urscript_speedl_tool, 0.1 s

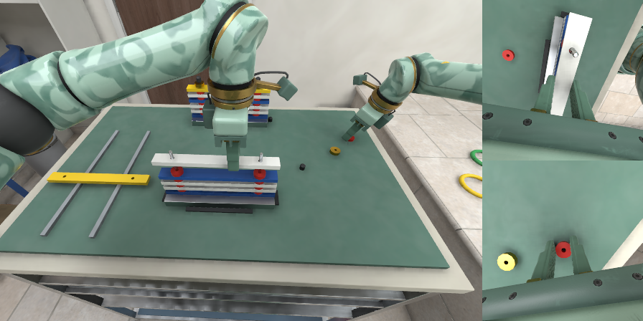R 326 396 486, -19 96 21, 73 -1 68, 23. L -14 284 275, 0 100 -5, -4 -5 -100, 24. Base. Head -4 46. Camera 425, 0 73 69, 100 0 0

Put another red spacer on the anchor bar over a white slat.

speedl(in_tool([0.000, 0.000, 0.000, 0.00, 0.00, 0.00]), a=5) # right
rq_move(214) # right
speedl(in_tool([0.005, 0.010, 0.073, 0.31, -0.01, 0.06]), a=5) # left
rq_move(220) # left
set_base([0.000, 0.000, 0.00])
set_head([0.00, 0.00])
